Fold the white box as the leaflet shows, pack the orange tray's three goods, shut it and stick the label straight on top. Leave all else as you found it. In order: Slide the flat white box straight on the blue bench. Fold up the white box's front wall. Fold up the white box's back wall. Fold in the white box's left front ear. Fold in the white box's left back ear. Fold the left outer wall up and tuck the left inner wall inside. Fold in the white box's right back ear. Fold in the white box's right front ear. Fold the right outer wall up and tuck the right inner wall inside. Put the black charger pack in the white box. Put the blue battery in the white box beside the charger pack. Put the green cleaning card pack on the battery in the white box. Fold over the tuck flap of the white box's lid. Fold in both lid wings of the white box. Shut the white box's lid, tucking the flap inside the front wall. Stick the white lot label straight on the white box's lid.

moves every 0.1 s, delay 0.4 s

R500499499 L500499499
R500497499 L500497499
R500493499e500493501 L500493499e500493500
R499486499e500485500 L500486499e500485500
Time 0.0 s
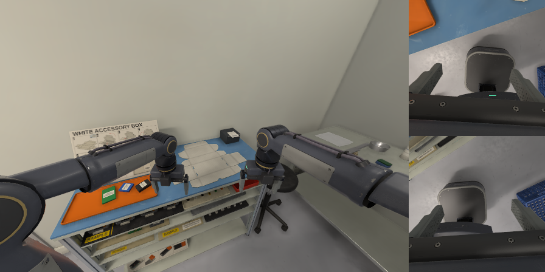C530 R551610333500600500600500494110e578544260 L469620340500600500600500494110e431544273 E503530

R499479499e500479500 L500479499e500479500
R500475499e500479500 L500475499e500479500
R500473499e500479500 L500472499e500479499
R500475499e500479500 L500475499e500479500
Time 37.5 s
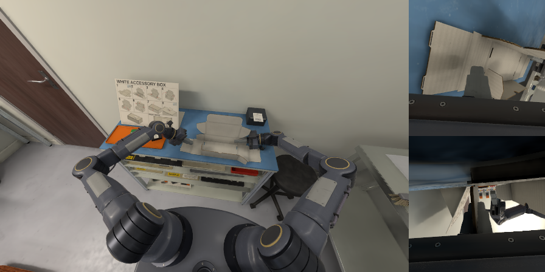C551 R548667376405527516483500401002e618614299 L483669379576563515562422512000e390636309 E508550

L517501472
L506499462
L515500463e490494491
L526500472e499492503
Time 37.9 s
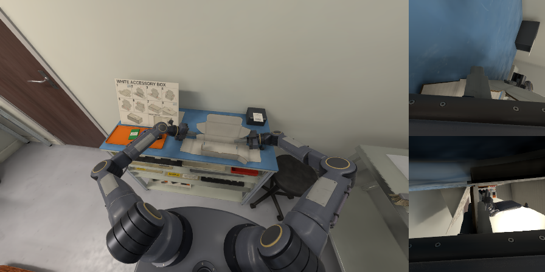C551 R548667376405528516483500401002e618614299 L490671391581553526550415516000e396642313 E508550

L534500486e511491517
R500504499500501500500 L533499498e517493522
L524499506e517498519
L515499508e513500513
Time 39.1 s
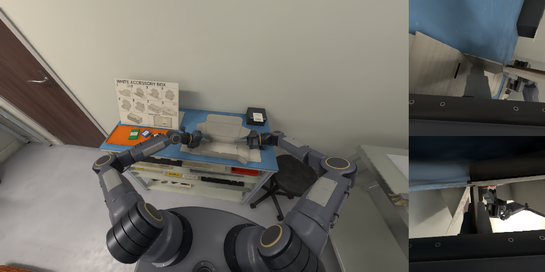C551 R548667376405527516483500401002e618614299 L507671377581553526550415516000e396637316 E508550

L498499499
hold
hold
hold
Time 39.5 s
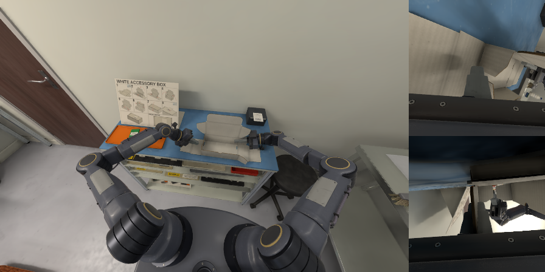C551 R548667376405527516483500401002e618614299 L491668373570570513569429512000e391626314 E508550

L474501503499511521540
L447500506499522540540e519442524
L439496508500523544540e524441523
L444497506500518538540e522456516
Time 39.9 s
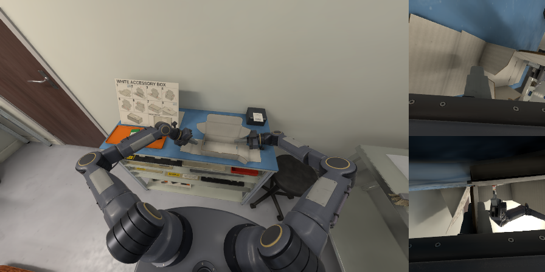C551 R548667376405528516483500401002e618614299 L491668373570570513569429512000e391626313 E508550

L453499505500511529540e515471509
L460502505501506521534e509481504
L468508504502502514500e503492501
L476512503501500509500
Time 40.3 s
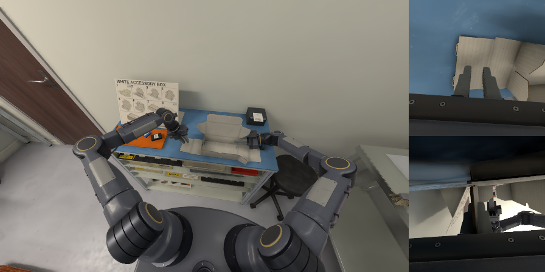C551 R548667376405527516483500401002e618614299 L471668375530595499595470490025e397609320 E508550

L486509502501500505500
hold
hold
hold
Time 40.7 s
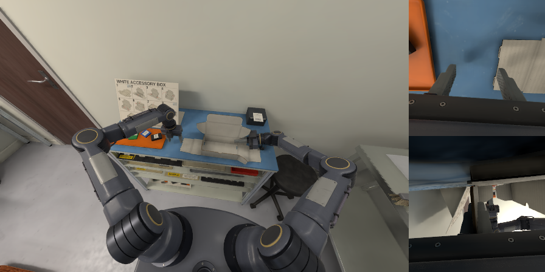C551 R548667376405528516483500401002e618614299 L455672378502600500599498483066e400600322 E508550

hold
hold
L501499499
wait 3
L502508499
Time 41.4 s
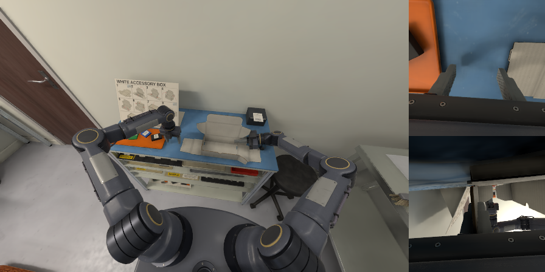C551 R548667376405527516483500401002e618614299 L454672378500600500598500483066e400600322 E508550

L504515499
L508512498
L511502498
L510495498
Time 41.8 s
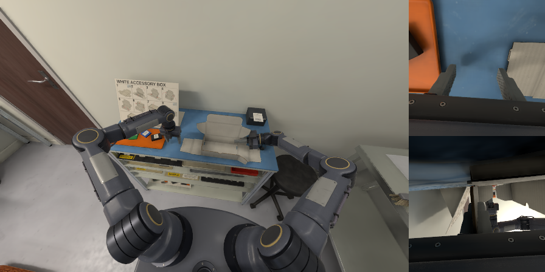C551 R548667376405527516483500401002e618614299 L454673378500600500598500483066e400601322 E508550

L506488499500500498500e501500501
L508480498499500494500
L511474498499500487500
L520471499502499475500
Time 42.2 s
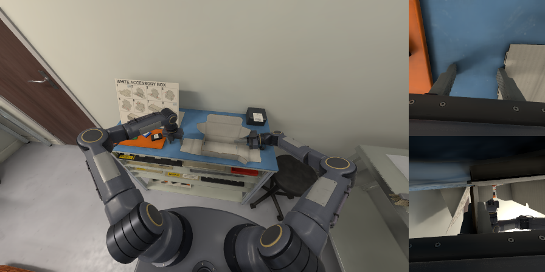C551 R548667376405528516483500401002e618614299 L457676378499600500598501483065e402602324 E508550

L528470500505498464500e470523475
L536472501508495462500e471535475
Re500504501 L543476501509492465500e479540480
L548485501510490468500
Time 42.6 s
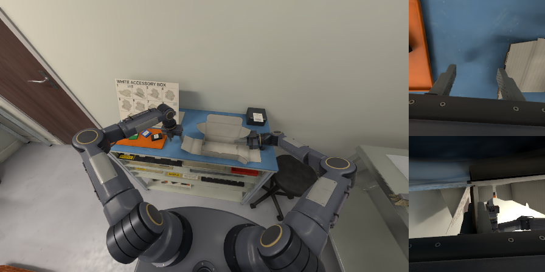C551 R548667376405528516483500401002e618614299 L460668377511599499598489483065e400601322 E508550

L549494501509489470500
L547500499509489474500e497542491
L543502498508489480500e501534495
L535503496506490487500
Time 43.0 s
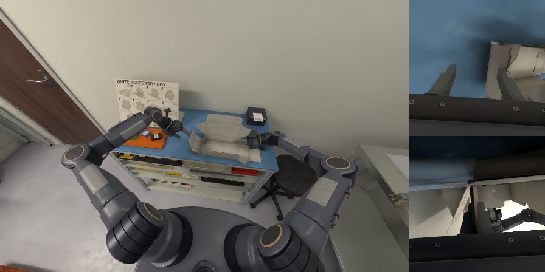C551 R548666376405528516483500401002e618614299 L477657378562577515579440487066e388615312 E508550

L528504495504492492500
L525507495505494498500
L522510495506495505500e512480518
L519513495506497517500e519473526
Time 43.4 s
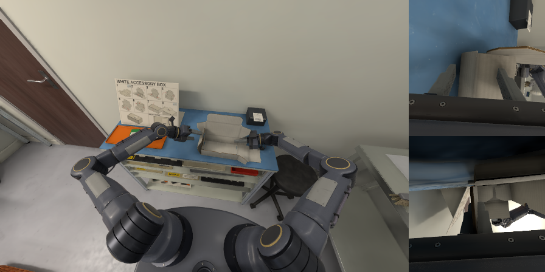C551 R548667376405527516483500401002e618614299 L495658377578553533559420490066e388629309 E508550

L514515496505499528500e529470533
L506516500506500534500e537465535
L501518501506500536500e542462534
L495513503506499534500e541465528
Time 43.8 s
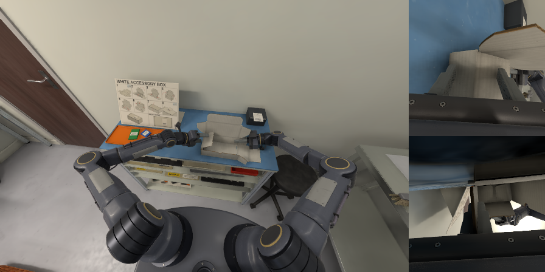C551 R548667376405527516483500401002e618614299 L503661376574553542562422489066e390624313 E508550

L491506503505499532500e541469523
L489504502505500529500
L490503502504500524500
L493501501502500515500
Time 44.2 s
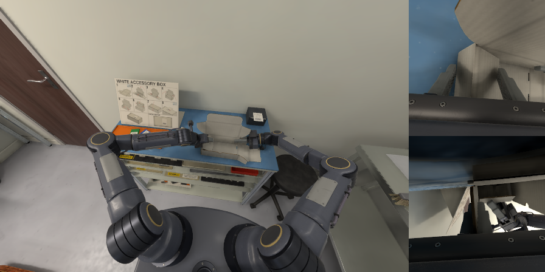C551 R548666376405528516483500401002e618614299 L505668376538578549592465483066e408607329 E508550

hold
hold
hold
hold
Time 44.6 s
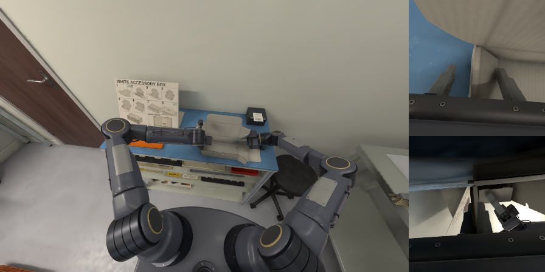C551 R548666376405528516483500401002e618614299 L502669377512584554598497482066e419599334 E508550

L499502500500499501460
L499505500500499501460
L499506500500500500460
L499505500500500500460
L499503500500500500460
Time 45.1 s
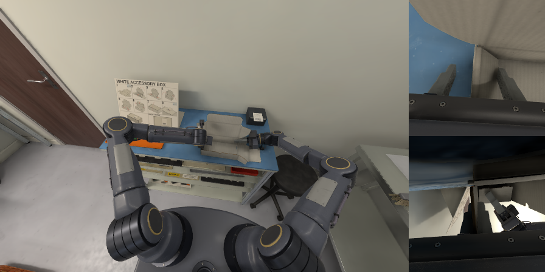C551 R548666376405528516483500401002e618614299 L501669377510584553598499482066e421598335 E508550

L498502500500500501465
hold
hold
hold
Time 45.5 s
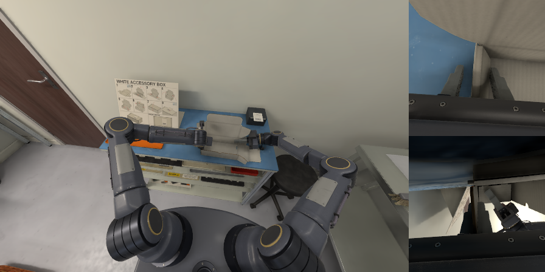C551 R548666376405528516483500401002e618614299 L502671377510584553598499483035e422599335 E508550

L501503499500500500500
hold
hold
hold
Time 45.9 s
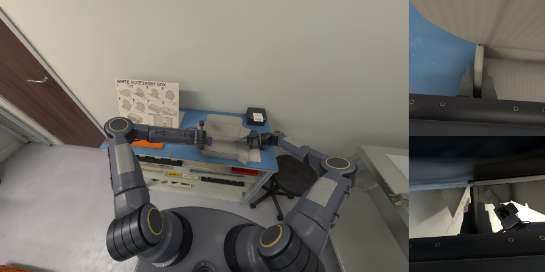C551 R548667376405528516483500401002e618614299 L501671377510584554599500483009e422599335 E508550

L501503501505500498509
L501502502510501497500
L501502503513501497500
L501503504513501498509
L501505504509500500500
L500508502503500503509
L500510502502500505500
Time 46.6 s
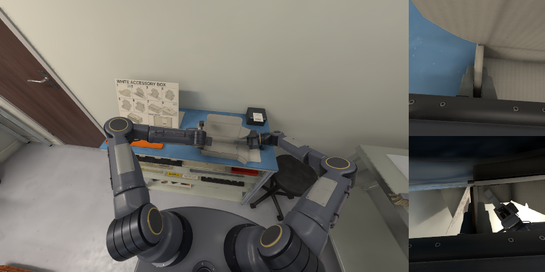C551 R548667376405528516483500401002e618614299 L501671377510582557598500482009e421599335 E508550

L499510502501500507500
L499511503501500508509
L499512503501499509509e515506507
L499512503501499507509
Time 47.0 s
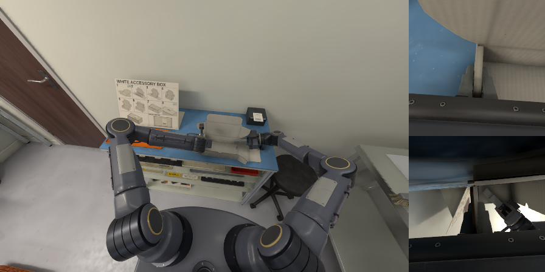C551 R548667376405528516483500401002e618614299 L501672379510575565598502482010e423600336 E508550

L499511503501498504509
L500511503501498503509
hold
L500510503501499502509
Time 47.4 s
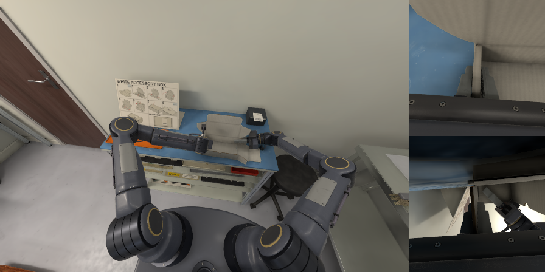C551 R548667377405528516483500401002e618614300 L501672379506575566598510481013e425600337 E508550

hold
L500510503
R499504499500500500513 L500509503501498500504
L501506501500498494500
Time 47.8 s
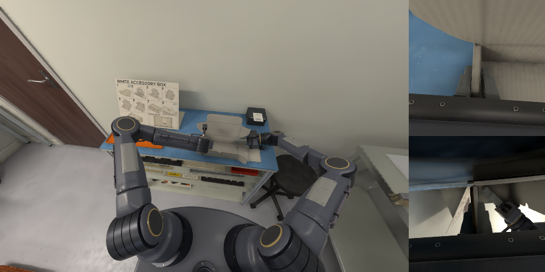C551 R548666377405528516483500401002e618614300 L501672379504575566597512481015e426600338 E508550

L502501499499499488500
L502500498500500490504
R500500498 L500500499501500495504
R505496497 L500501499502500499504
R512493498 L500501499
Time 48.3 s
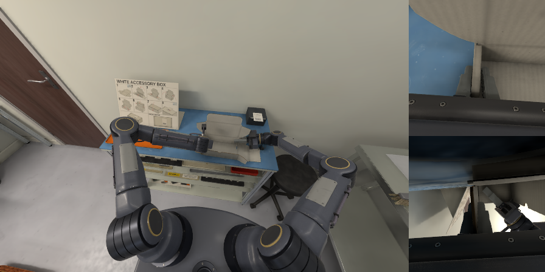C551 R548667377405528517483500401005e617614299 L501672379506576564598507482014e425600337 E508550

R525490497500501500500
R537488494
R545486494
R544487496
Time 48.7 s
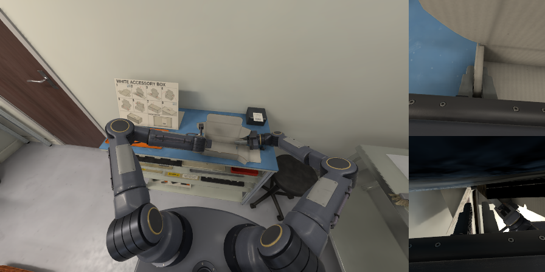C551 R550666376405528517483500401015e618613298 L501672378511576564598500482009e421601335 E508550

R528491498
hold
R499499499
hold
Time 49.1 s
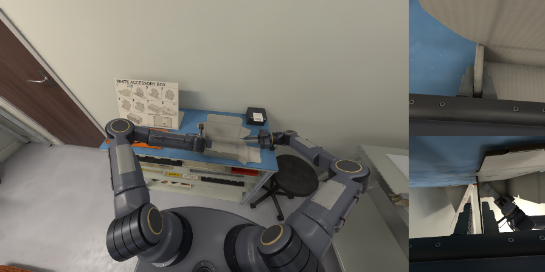C551 R565662374406528517482500402015e621611294 L501672378512576564598500482009e421601335 E508550

R499500500502499499485
R500502502512498494500
R501503503523496489500
R503504504529495486500
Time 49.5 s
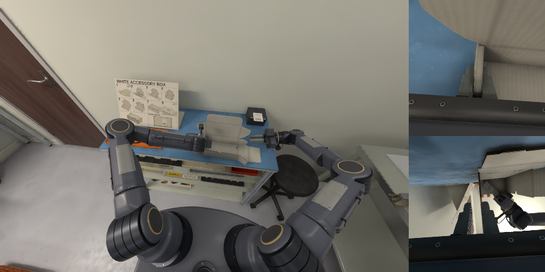C551 R570660373405528517482500402015e622610293 L501672378512576564598500482009e421601335 E508550

R503504505531495484500e507499490
R502507504537494480500e510498485
R502509503542493477500
R501510503541493476500
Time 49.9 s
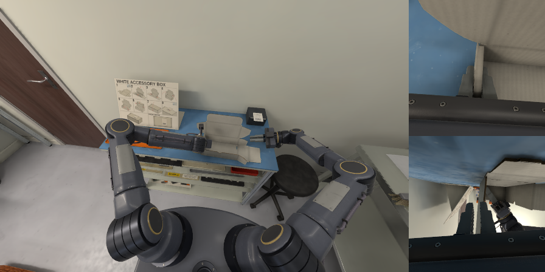C551 R570661375408534520487523403003e622609292 L501672378512576564598500482009e421601335 E508550

R498511503536495477500
R487512505531496477500
R477512504525498478500
R478508494516499485500
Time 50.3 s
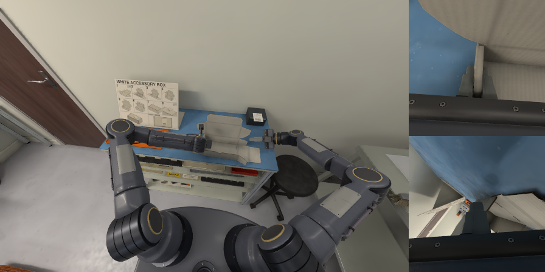C551 R571665377418545534510570430000e626608286 L501673378512576564598500482009e421601335 E508550

R484505480507500493500
R485502470502500497500
R478500469
R469499479500500500500
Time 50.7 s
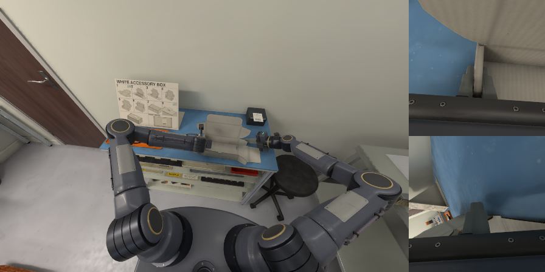C551 R565671378432552551540585466000e629607281 L501673378512576564598500482009e421601335 E508550

R464500492
R468500505
R475499512
R485499513
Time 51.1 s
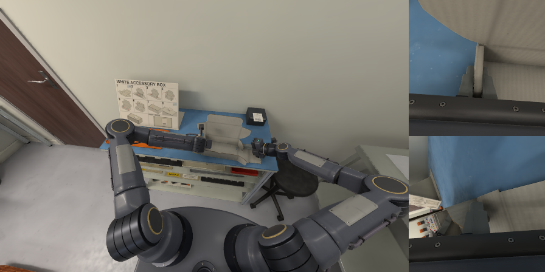C551 R558671368434553553542585467000e630604276 L501672378513576564598500480009e421601335 E508550

R492499511
hold
R501499500
R510499487
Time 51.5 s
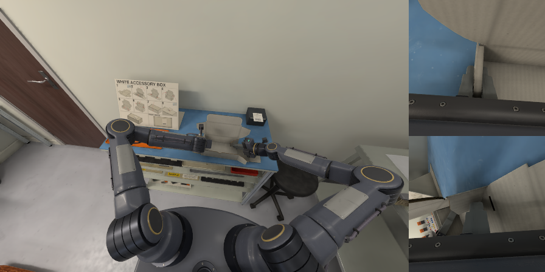C551 R546671371433553552542585467000e626602285 L501673378511576564598500482009e421601335 E508550

R522499475499498498500
R534498470494486490500e506476479
R541495468489474480500
R539497456488470474500
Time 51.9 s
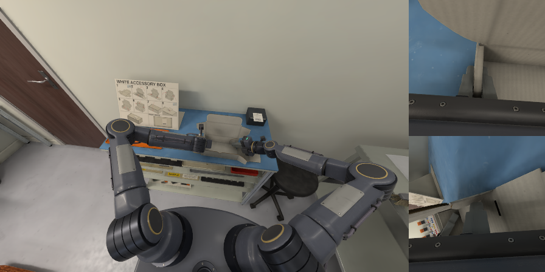C551 R545671372433553552542585467000e625602286 L501673378511576564598500483009e421601335 E508550

R529499442490473472500
R510503436492481471500
R494505441494489471500
R477506457497495472500e448448517
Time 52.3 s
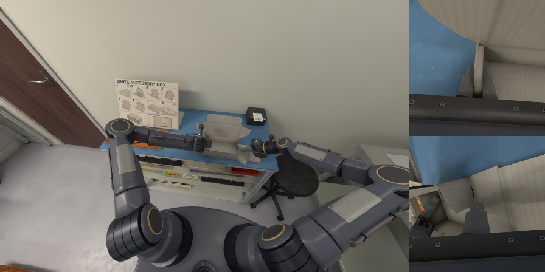C551 R560670359435570531564572472000e627593279 L501672378511576564598500482009e421601335 E508550

R469506479500499476500e448465527
R476504504502501485500e462485527
R492502523e483502521
R508500533501500499500e501512515
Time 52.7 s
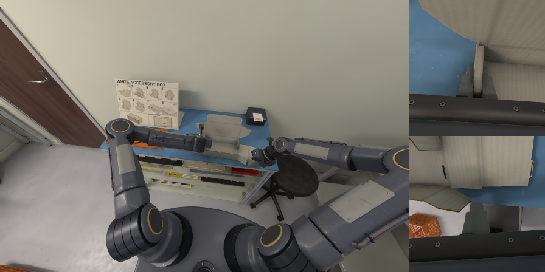C551 R562672335464593509591537484000e615568278 L501672379511576564598500482009e421601335 E508550

R514500535e508517513
R507500537498500501500
R494500537494500501500
R478500529492500501500
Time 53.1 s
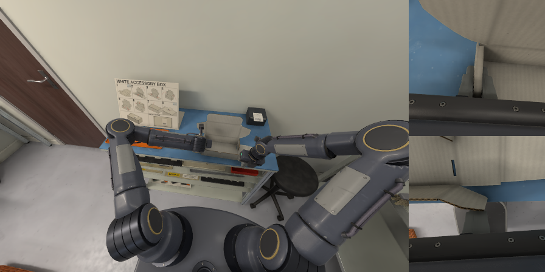C551 R555674338481598511597520484000e599560288 L501672378511576563598500482009e421601335 E508550

R468500518492500501500
R465500504493500501500
R469500493495500501500
R477500488497501501500
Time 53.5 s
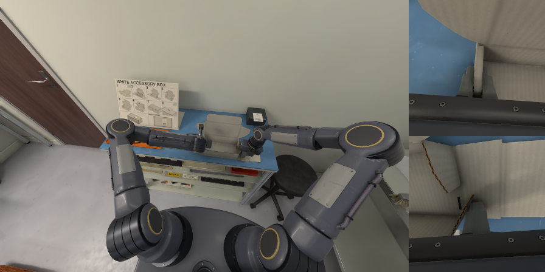C551 R556674354480598505596521483000e601568295 L501673378511577563599500483009e421601335 E508550

R487500489
R495499493
R501499498
R513499508502499500500
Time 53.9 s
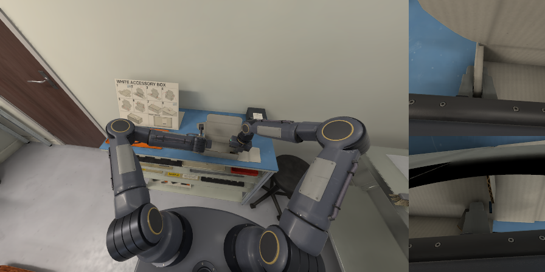C551 R543674355479598496596520481000e593572304 L501673378511576564598500482009e421601335 E508550

R527498515504500500500
R543492510506500501500e526501482
R550487499506500502500
R536489495505500502500
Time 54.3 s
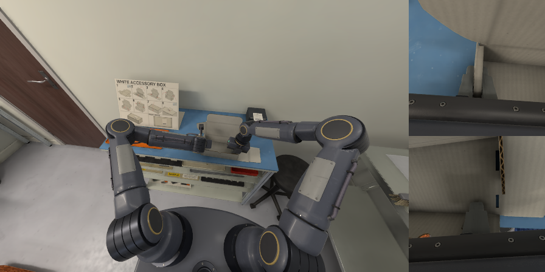C551 R543674354478598497596521481000e593572304 L501673378512576564598500482009e421601335 E508550

hold
R500499500 L500501499501500499500
hold
L500501499
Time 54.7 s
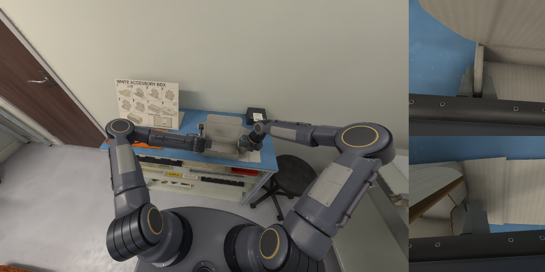C551 R559671356477597503596523482000e601571297 L501672378512576564598500482009e421601335 E508550

hold
R511498499500500499540
R539494498499500496540
R562492497499500493540
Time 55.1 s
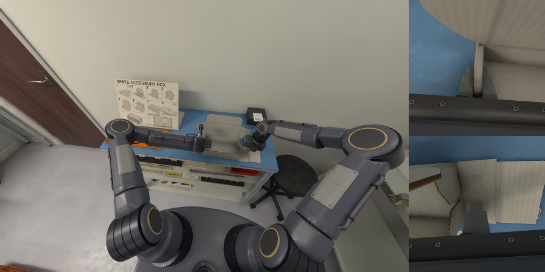C551 R560671356476597505595524483000e603570295 L501672378512576564598500482009e421601335 E508550

R566494496499500491540
R558500495498500489540e507500491
R551509493497500487540
R540514493498500488528
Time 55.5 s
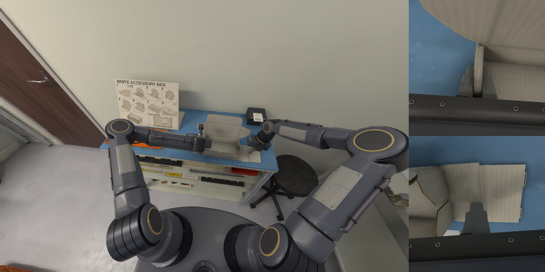C551 R574669355481598504597519483009e606569291 L501672378512576564598500482009e421601335 E508550

R520509496499500493500
hold
R499499500500500499500
hold
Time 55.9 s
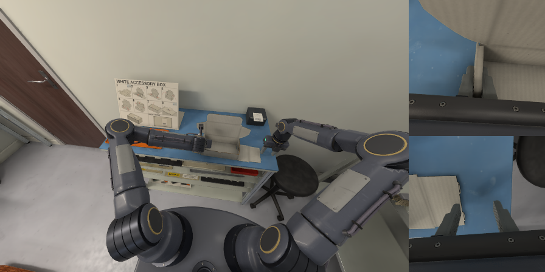C551 R596671353497600500598503482066e608569288 L501672378512576564598500482009e421601335 E508550

R498502499
R497510498
R494514498
R490509500
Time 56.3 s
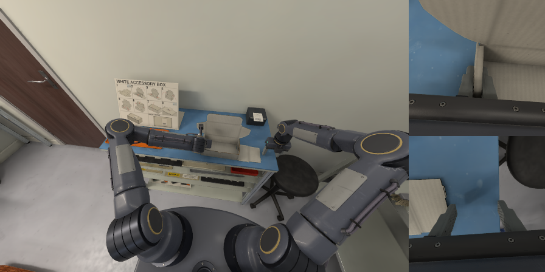C551 R597672353500600500598500482066e607569289 L501672378512576564598500482009e421601335 E508550

R489500501
R491493501
R493485500501500502500
R491477501502500507500
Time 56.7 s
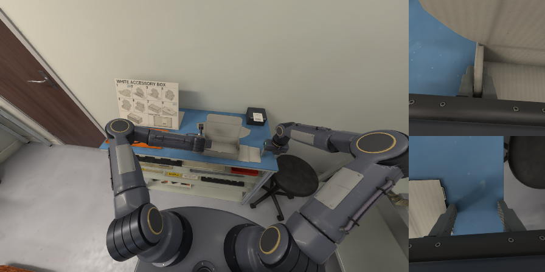C551 R596676353500600500598500482066e607570291 L501672378512576564598500482009e421601335 E508550

R486473502505500516500
R478470506512501527500e528504467
R470470510518503533500e534512462
R464473514520506532500e531517467
